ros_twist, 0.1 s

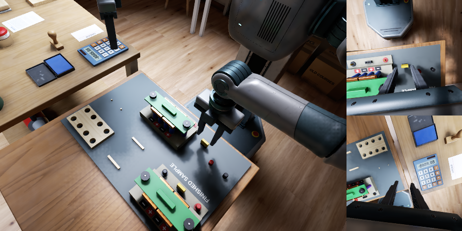R 524 -318 196, 0 0 -100, -42 -91 0, 42. L 482 128 76, 0 0 -100, -6 100 0, 45. Camera 825 264 662, -44 -37 -82, -73 68 8

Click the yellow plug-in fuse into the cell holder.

right_twist: {linear: {x: 0.000, y: 0.000, z: 0.000}, angular: {x: 0.00, y: 0.00, z: 0.00}}
right_gripper: {position: 0.042}
left_twist: {linear: {x: 0.005, y: -0.003, z: -0.009}, angular: {x: 0.00, y: 0.00, z: 0.00}}
left_gripper: {position: 0.045}
